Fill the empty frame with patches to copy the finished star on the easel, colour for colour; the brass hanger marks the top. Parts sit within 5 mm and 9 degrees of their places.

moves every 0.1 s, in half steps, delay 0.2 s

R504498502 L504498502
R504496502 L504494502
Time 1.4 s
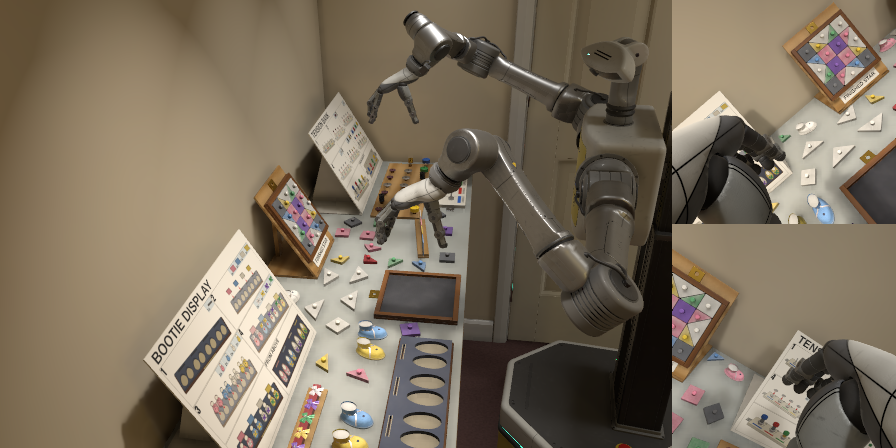C528 R535640665500600500406500533104t509490633i525612635m507613635r489613631e607616726 L534657529500600500594500467104t509510633i525388635m507387635r489387631e609660471

R504488502e497490497 L504486502e500488500
R504476502e496478498 L502476501e500476500
R504464502e496468498 L504464502e500466500
R504456502e497460497 L504456502e500456500
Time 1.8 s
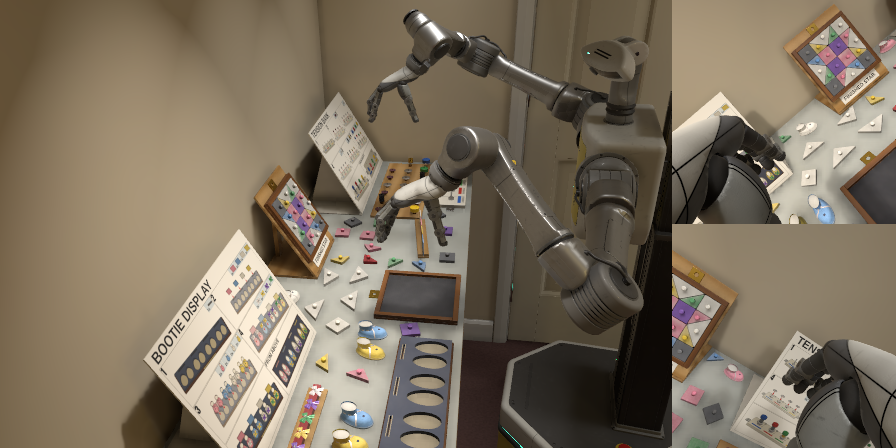C528 R535638665500600500406500533104t509490633i525612635m507613635r489613631e607613726 L534655529500600500594500467104t509510633i525388635m507387635r489387631e609657471

R502448501e498454495 L504448502e497450501
R502444501e498452495 L502442501e497446501
R504446502e498454495 L502444501e497448501
R504456502e499460497 L504454502e500456500
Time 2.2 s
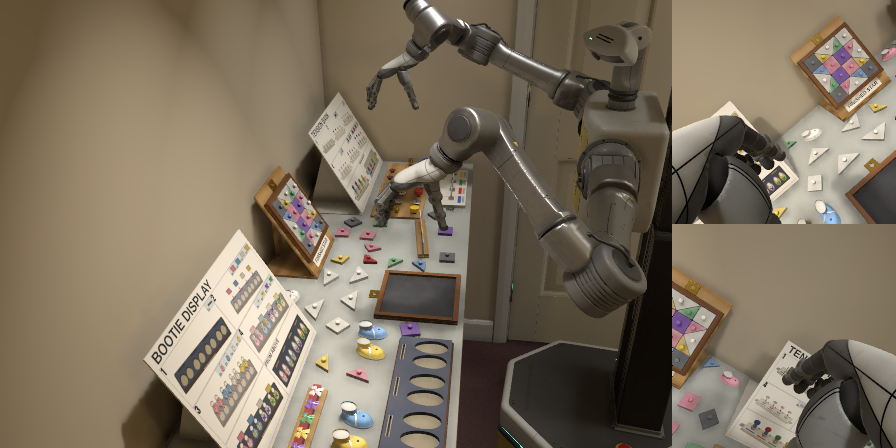C528 R535627665500600500406500533104t509490633i525612635m507613635r489613631e607604725 L534644529500600500594500467104t509510633i525388635m507387635r489387631e609647472

R504462502e498464499 L504462502e500462500
R502460501e496462498 L502460501e500460500
R502454501e496458498 L502456501e500456500
R504452502e499456497 L504450502e500452500
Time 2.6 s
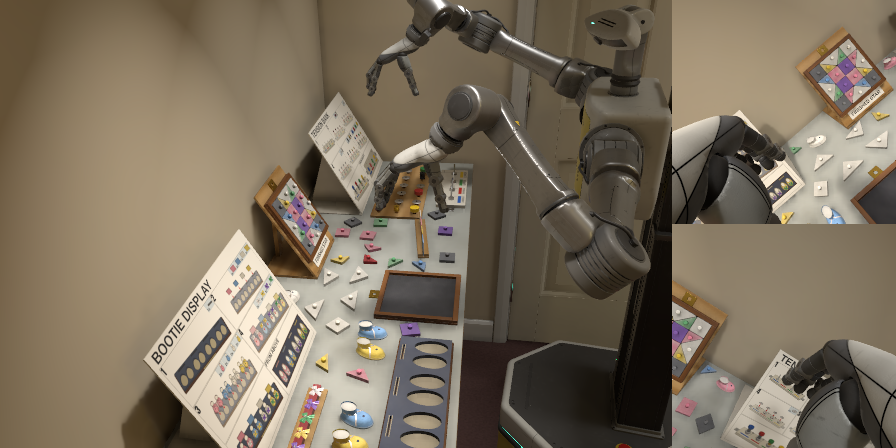C528 R535618665500600500406500533104t509490633i525612635m507613635r489613631e607595725 L534635529500600500594500467104t509510633i525388635m507387635r489387631e609638472

R504456502e499460497 L504454502e500454500
R504460502e498464499 L504460502e500460500
R504460502e496462498 L504460502e500460500
R504456502e496458498 L504454502e500456500
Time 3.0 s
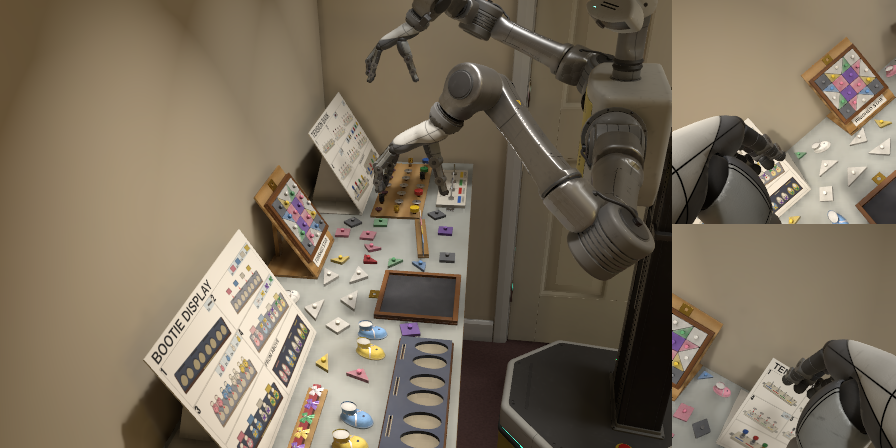C528 R535609665500600500406500533104t509490633i525612635m507613635r489613631e607585725 L534626529500600500594500467104t509510633i525388635m507387635r489387631e609629471

R504454502e499458497 L504452500e500454500
R504460502e499464497 L504460502e500460500
R504464502e496468498 L504466502e500464500
R504458502e496462498 L502458501e500458500
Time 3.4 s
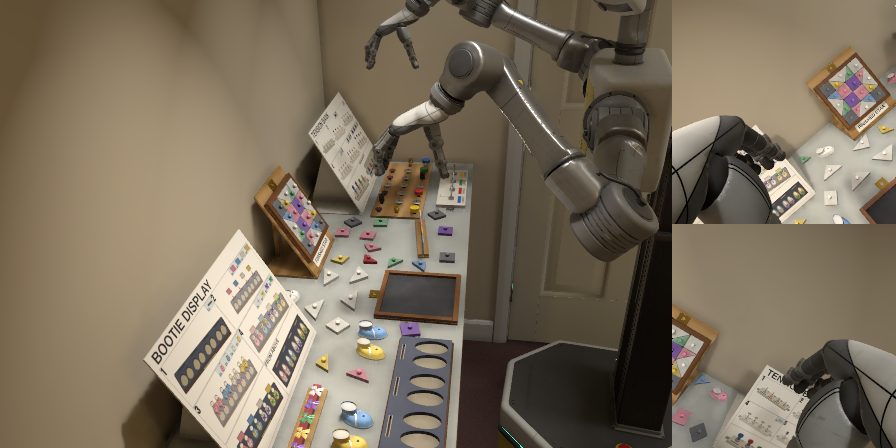C528 R535600665500600500406500533104t509490633i525612635m507613635r489613631e607577725 L534617529500600500594500467104t509510633i525388635m507387635r489387631e609620471

R504456502e496458498 L504454502e500456500
R504462502e497462501 L504460502e500460500
R504474502e497472501 L504474502e502470501
R504486502 L504486502
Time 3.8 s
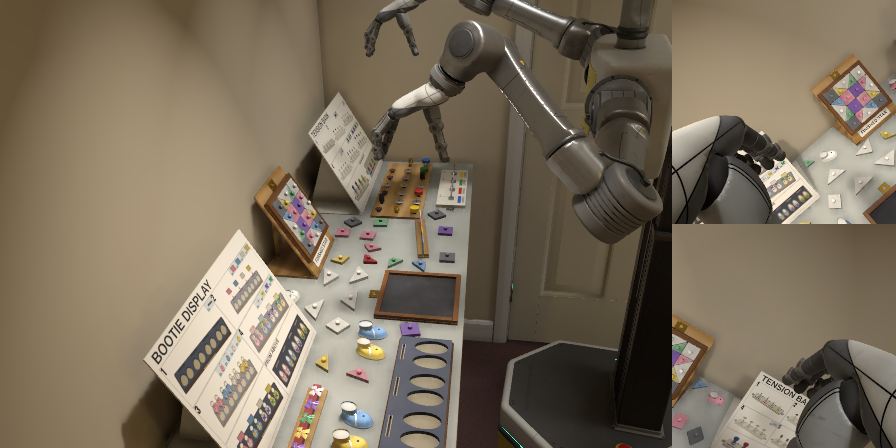C528 R535592665500600500406500533104t509490633i525612635m507613635r489613631e607568725 L534609529500600500594500467104t509510633i525388635m507387635r489387631e609612471

hold
hold
hold
hold
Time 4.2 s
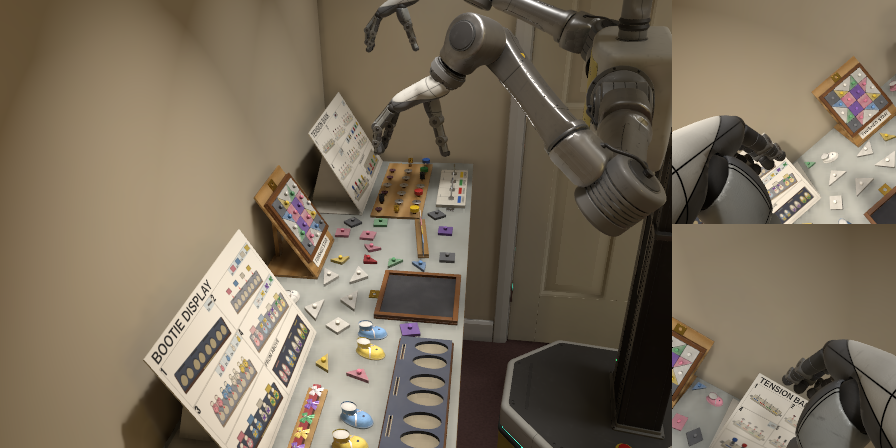C528 R535590665500600500406500533104t509490633i525612635m507613635r489613631e607566726 L534608529500600500594500467104t509510633i525388635m507387635r489387631e609610471

hold
Li499500500m500507500r500502500
Li496500500m499528494r499521500
Li493500500m499554474r499555485
Li493500500m500554451r500562458
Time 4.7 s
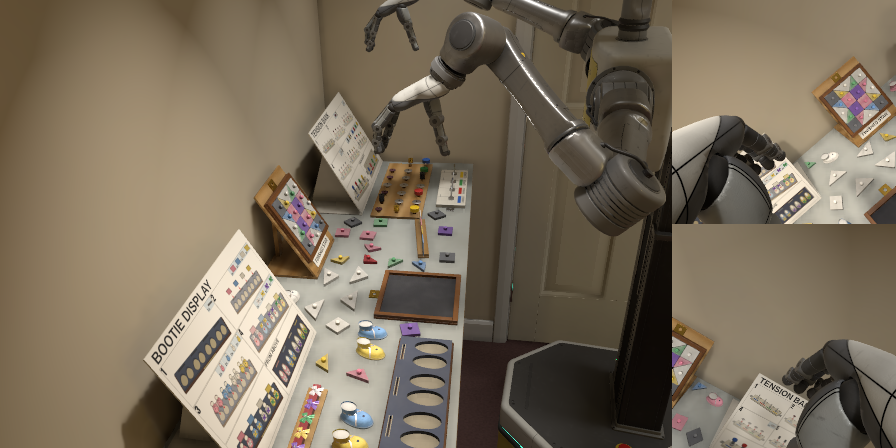C528 R535590665500600500406500533104t509490633i525612635m507613635r489613631e607566726 L534608529500600500594500467104t509510633i524387635m506393635r489389631e609610471

Lm501531458r501542444
Lm501510475r502514459
Lm501501491
Lm500501495r501500495
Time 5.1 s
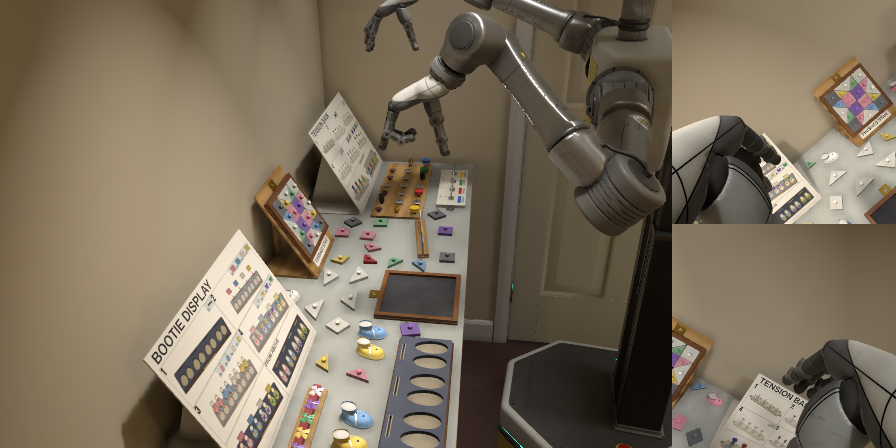C528 R535590665500600500406500533104t509490633i525612635m507613635r489613631e607566726 L534608529500600500594500467074t509510633i517388634m506452587r488457582e609610471

hold
R504498502499500502500 L501502503500502500500t501495501i500508502
R504498502500500504500 L497516503500506500500t501492501i499512502
R504498502501500507500 L487536505499514502500t502490501i500513501
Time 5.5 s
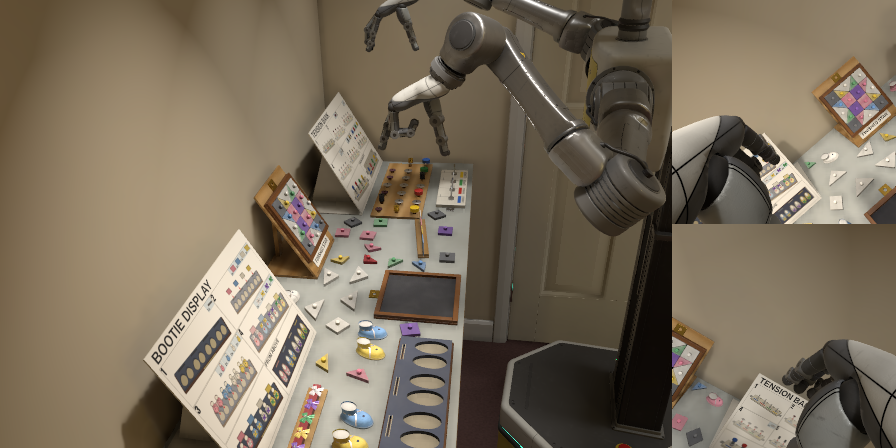C528 R535590665500600500406500533104t509490633i525612635m507613635r489613631e607566726 L534608529500600500594500467073t509510633i516388634m507453580r490457572e609610471

R504498502503500508500 L473562506501522503500t502490500i500511499
L466582509501528503500t501491500i500509496
R504498502501500503500 L461592509501532503500t502491497i500509493
R504498502 L460592511501532503500t502491493i500509490
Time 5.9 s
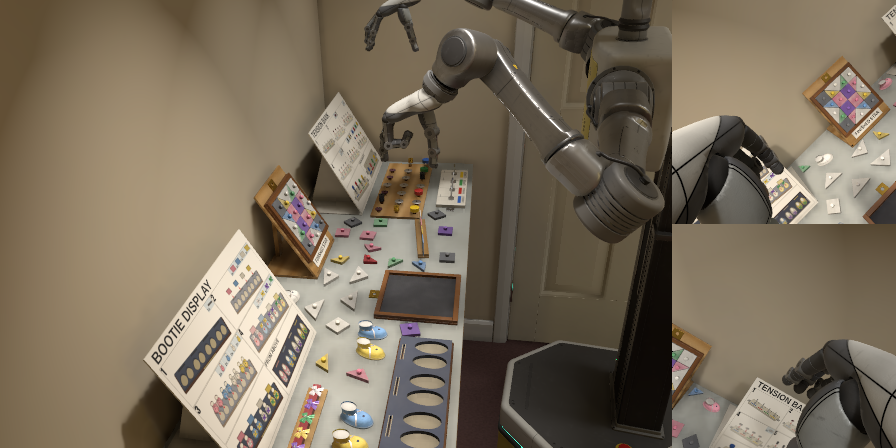C528 R535590665495600502406495533104t509490633i525612635m507613635r489613631e607566727 L530618530500600500589500455051t511497634i516405635m506453580r490457572e609617472

L460594511501532503500t502490490i500509492
L461594509501534503500t503491491i501509495
L461594509501534503500t502490495i501509499
L461594509503532503500t502492498i501507500
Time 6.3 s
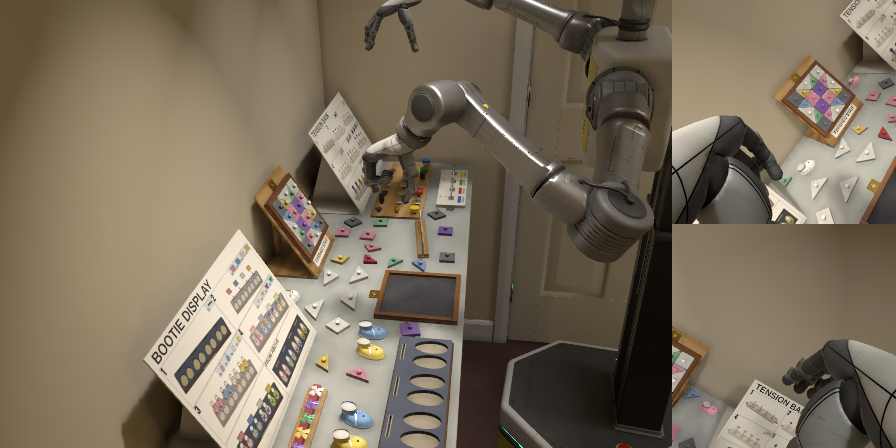C528 R535590665495600502406495533104t509490633i525612635m507613635r489613631e607566727 L521639532500600501576501435032t514484626i516418624m506453580r490457572e607626475

L460594511503532503500t501494499i500505500
L460594511501532503500t501496500i501505500
L460592511501532503500t501496500
L460592511501532503500
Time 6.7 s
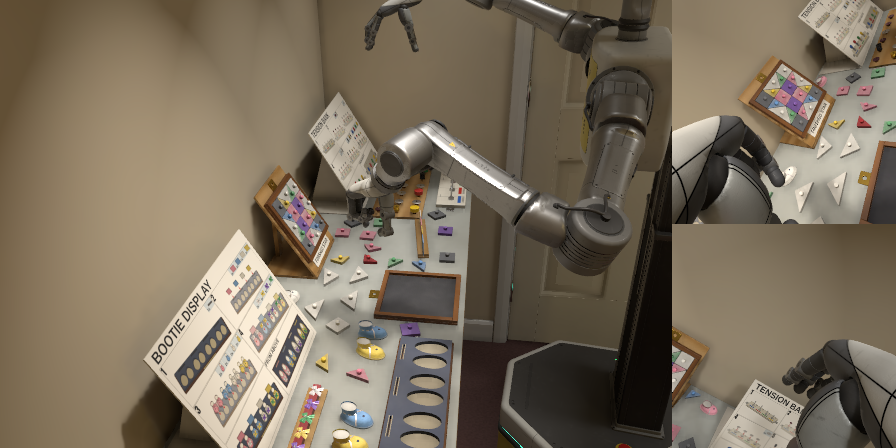C528 R535590665495600502406495533104t509490633i525612635m507613635r489613631e607566727 L511659534499600503558502418018t516475622i517427624m506453580r490457572e601636481

L461594509501534503500
L461594509501534503500t500496499i500505498m500500499r500500499
L460598511501532503500t500499500i499500500m500499500
L462600512501530503500t500499500i500501500
